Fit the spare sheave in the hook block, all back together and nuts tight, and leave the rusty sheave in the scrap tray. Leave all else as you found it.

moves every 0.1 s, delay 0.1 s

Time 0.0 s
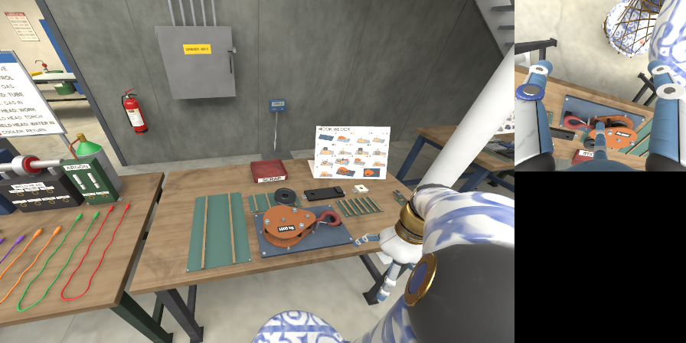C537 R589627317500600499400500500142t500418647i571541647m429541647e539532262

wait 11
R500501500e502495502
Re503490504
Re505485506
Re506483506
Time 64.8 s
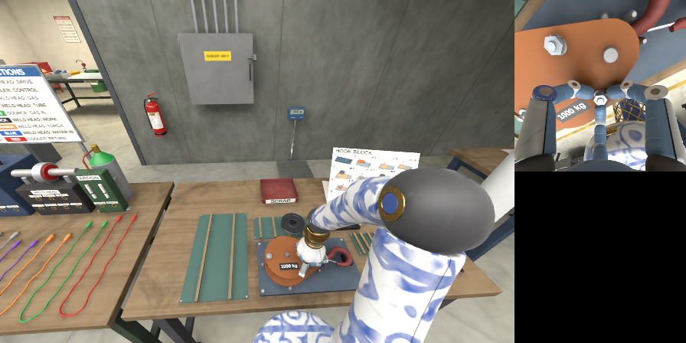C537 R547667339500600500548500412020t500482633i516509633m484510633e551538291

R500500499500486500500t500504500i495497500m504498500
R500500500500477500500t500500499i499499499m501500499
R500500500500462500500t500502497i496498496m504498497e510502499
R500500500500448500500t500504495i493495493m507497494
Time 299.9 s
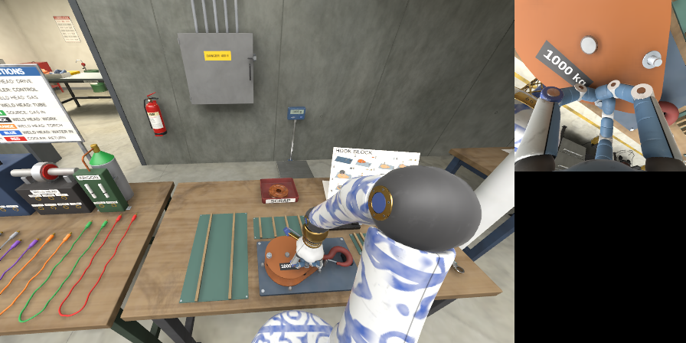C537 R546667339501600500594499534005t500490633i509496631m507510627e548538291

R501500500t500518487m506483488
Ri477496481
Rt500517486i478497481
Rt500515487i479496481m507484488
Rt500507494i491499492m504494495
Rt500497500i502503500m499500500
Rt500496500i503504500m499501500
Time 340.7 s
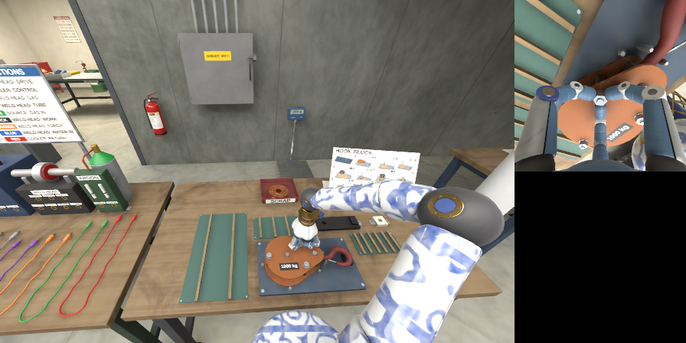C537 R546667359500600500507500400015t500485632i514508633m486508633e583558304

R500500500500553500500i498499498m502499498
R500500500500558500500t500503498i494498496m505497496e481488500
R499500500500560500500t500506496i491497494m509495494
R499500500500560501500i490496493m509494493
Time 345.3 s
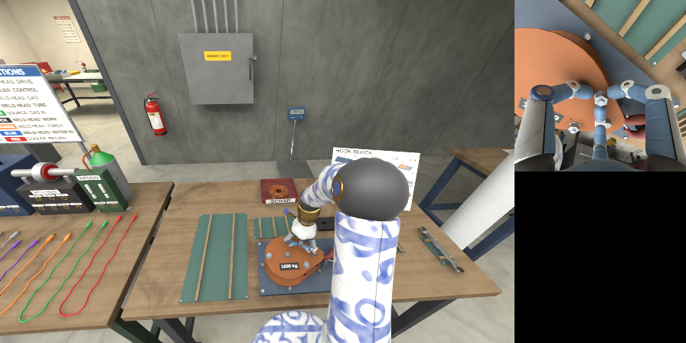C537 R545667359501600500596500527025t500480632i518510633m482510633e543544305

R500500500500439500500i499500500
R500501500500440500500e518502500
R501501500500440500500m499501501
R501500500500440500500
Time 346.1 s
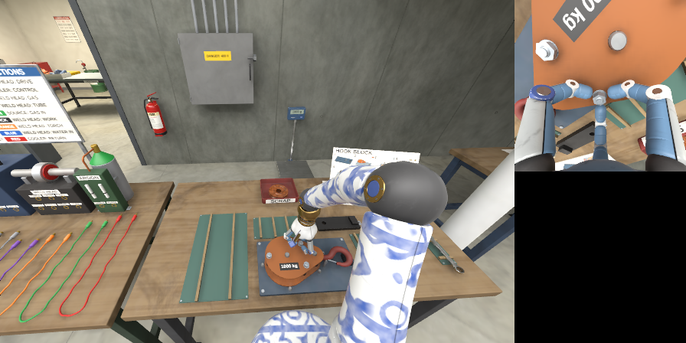C537 R546667359500600500452500588026t500479632i518510632m481512633e556545304

R500501500500440500500m500500501
R500501500500441500500e521507501
R500500500500440500500
R500500500500440500500
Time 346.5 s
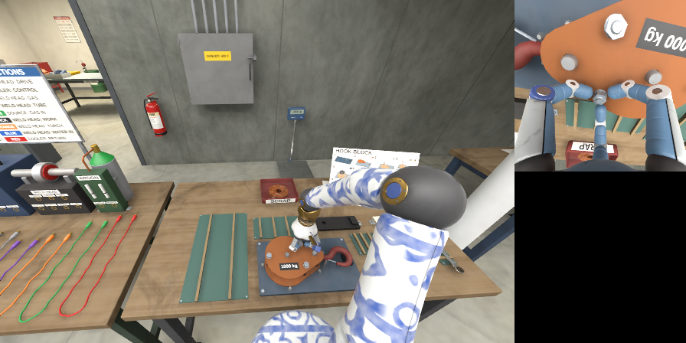C537 R545667359500600500401500517026t500479632i518510632m482511633e563547304

R500501500500440499500
R501501500500440499500
R501500499500440500500
R500500499500440500500e525514500
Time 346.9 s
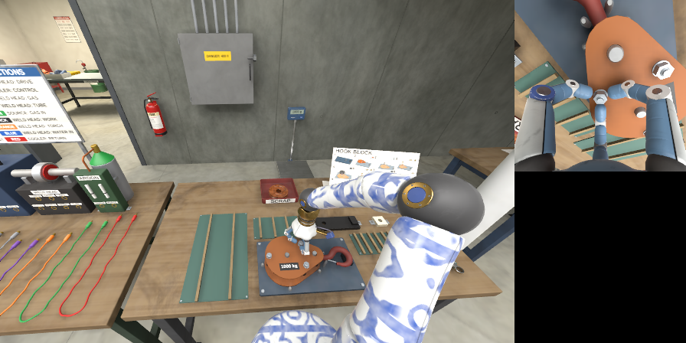C537 R546667360501600500425500434026t500479632i518510632m482511633e572551304

R500501500500441500500
R500501500500441500500m500499500
R500500500500456500500m500500501
R501500499500479500500m500501500
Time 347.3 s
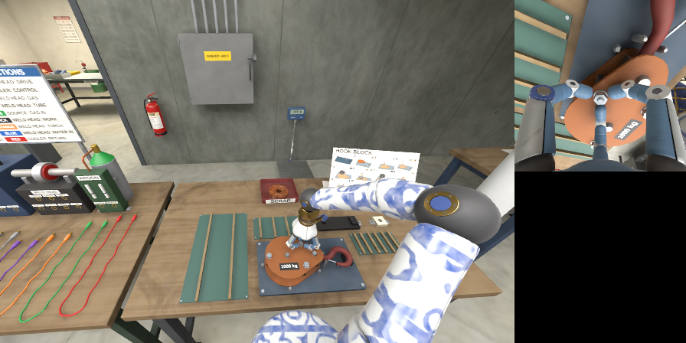C537 R545667359500600500505500400026t500479632i518510632m482511633e582557304

Rm500501500
R500501500
Rm501499499
R500500500500502500500t500505500i496498500m504497500
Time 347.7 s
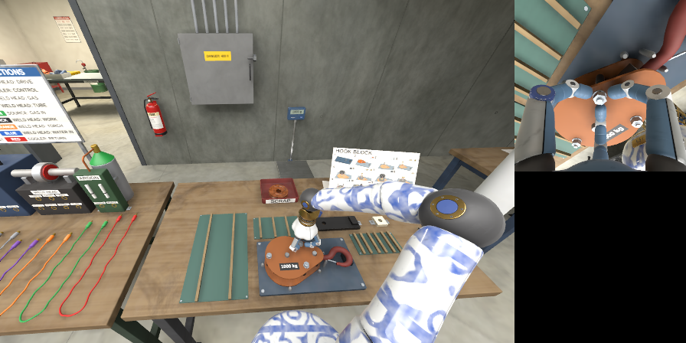C537 R546668359500600500523500403026t500479632i518510632m482511633e584559305

R500500500500503500500
R500500500500510500500i496498500m504497500
R500500500500520500500t500504500i496497500m504497500
R499500500500534500500t500504500i496497500m504497500
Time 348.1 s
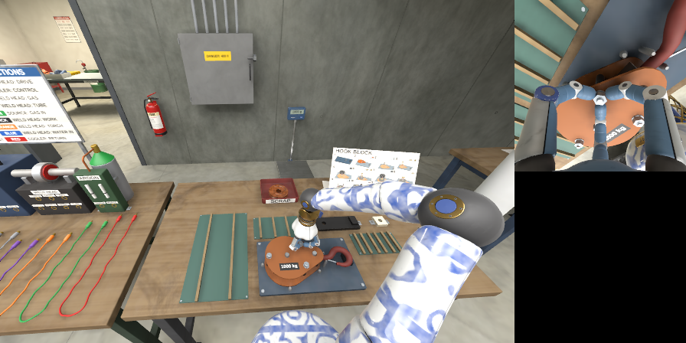C537 R546668359500600500516500401017t500484633i514508632m486509633e583558305

R499500500500548500500t500499500i498499500m499500500
R500500500500557500500t500505496i491496494m508494494
R500501500500559500500t500511491i484492487m515490487
R500500500500560500500t500516488i479490482m520488482
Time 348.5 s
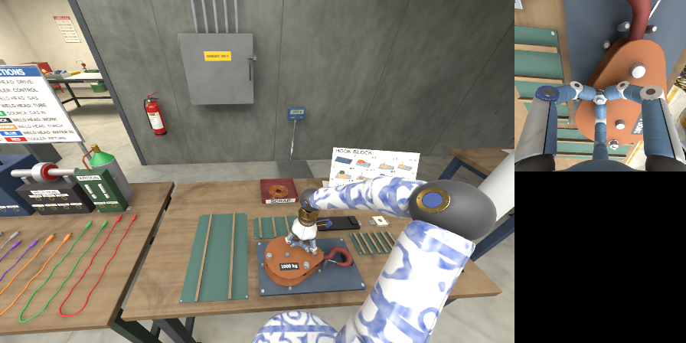C537 R545668359500600500453500412014t500484633i513506633m487508633e576553304

R500500500500559500500
R499500501500558500500t500515489e483493501
R499500501500558500500m520487482
R500500500500559501500
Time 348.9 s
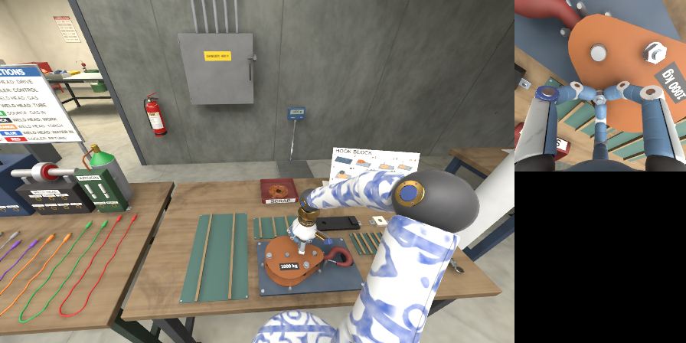C537 R546668359500600500402500480014t500485633i513507633m487508633e567549304

R499500500500559501500
R499500500499559500500
R500500501499558500500
R500500501500559500500
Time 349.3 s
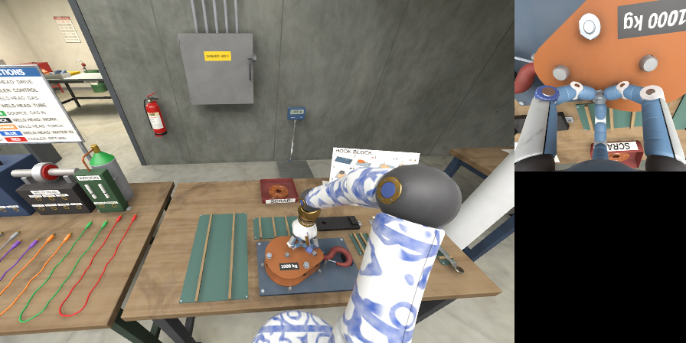C537 R545668359500600500422500563014t500485633i513507633m487508633e559546304

R499500500500559500500
R499500500500553500500
R499500500500544500500
R499500500500540500500
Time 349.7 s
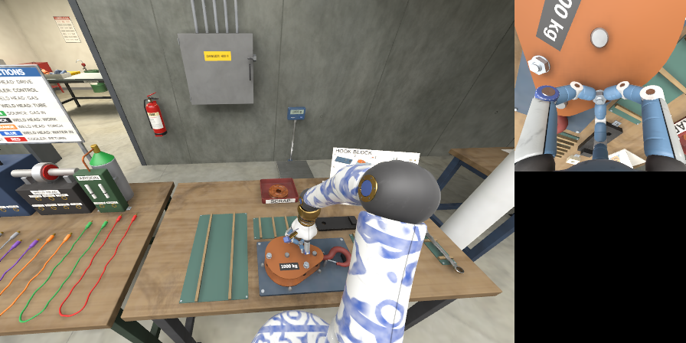C537 R546668359500600500495500600014t500485633i513507633m487508633e552545305

R499500500500538500500
R499500500500538500500
R499500500500537500500
R499500500500538500500
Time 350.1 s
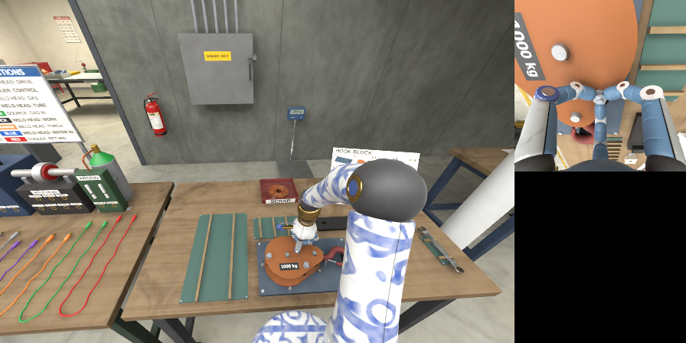C537 R546668359501600500552500586014t500485633i513507633m487508633e548544305

R499500500500538500500
R499500500500537500500e495500500
R499500500500537500500
R499500500500538500500
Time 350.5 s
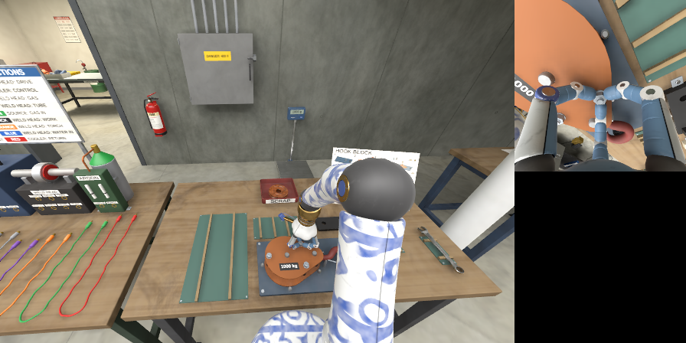C537 R546667359501600500589500545014t500485633i513507633m487509633e544544305

R498501500500538500500i478491482
R499501500500532500500m518484482
R499501499500521500500i477494482
R499501499500514500500
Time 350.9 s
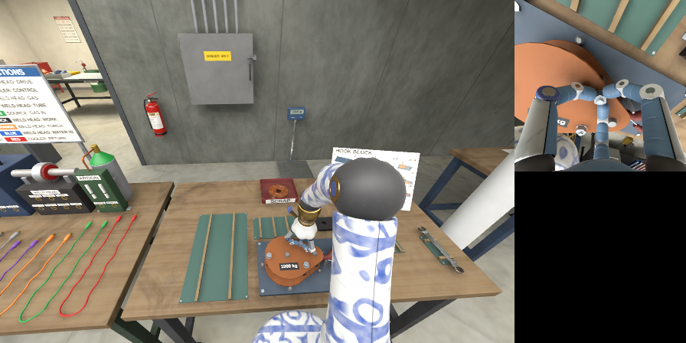C537 R546667360500600500600500493015t500485632i515504633m489512633e541544305

R499501499500513500500i475497481m516480482
R498501499499513500500
R498501499499512500500
R500500500500497500500i475498481m516479482
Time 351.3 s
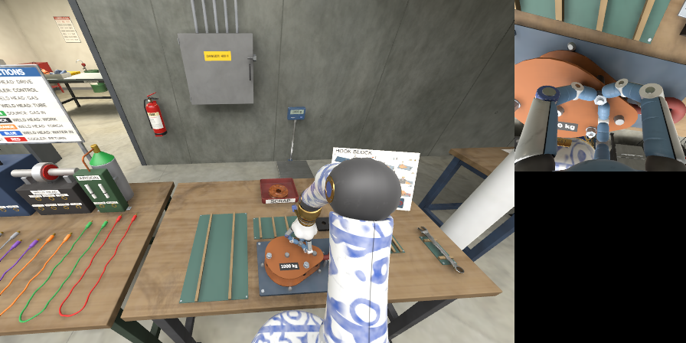C537 R546667360501600500596499473015t500486632i515503633m489512633e539544305

hold
hold
Ri478494483m516479481
hold
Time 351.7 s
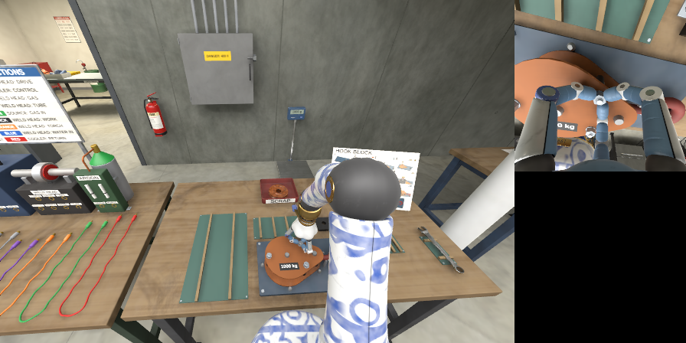C537 R546667360501600500597500475014t500485633i511508632m488511633e540544305

Rt500511492i485494489m513484487
R499500499t500503498i495498497m504495497
R499498499t500499500i501500500m500501500
R499495499t500498500i501501500m499501500
R498491499t500498500i502501500m498501500
R498487499t500497500i502501500m497500500
R499485499t500495500i505503500m495501500
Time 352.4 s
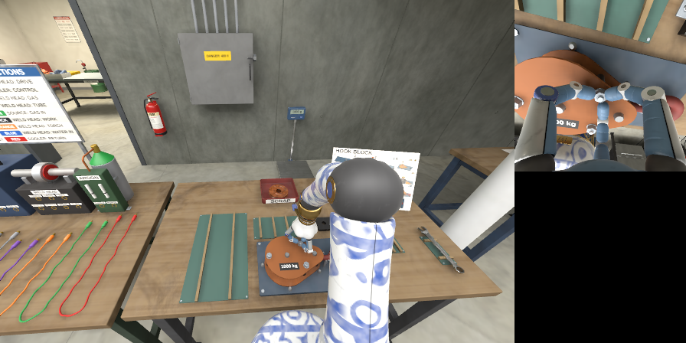C537 R546665360501600500597500475017t500483633i513509632m487513633e539543304

R500487499500500500500i505502500m495500500
R500491499m497499499
hold
Ri501500500m499499499
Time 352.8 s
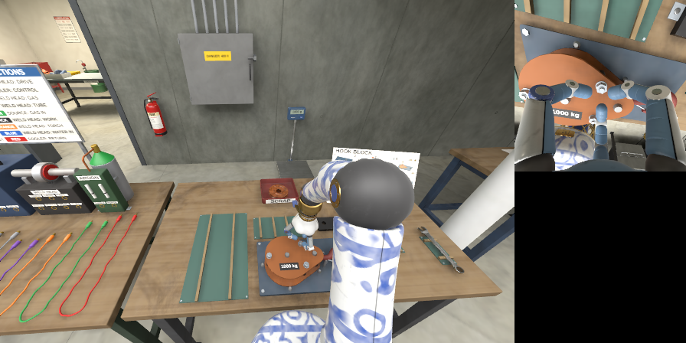C537 R545660359501600501597500475026t500478633i517511632m482512633e539541300

Rm499499500
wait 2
B499495501
B497486502
B496477504
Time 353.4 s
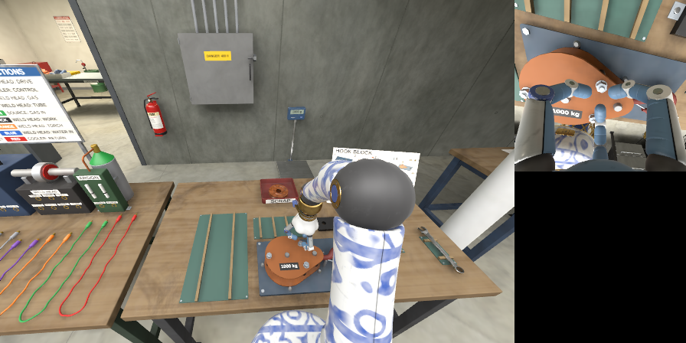C537 R546660359501600500597499475027t500478633i518511632m481511633e540541300

Rt500501500 B494470505
B493463506
B492456507
B491452508
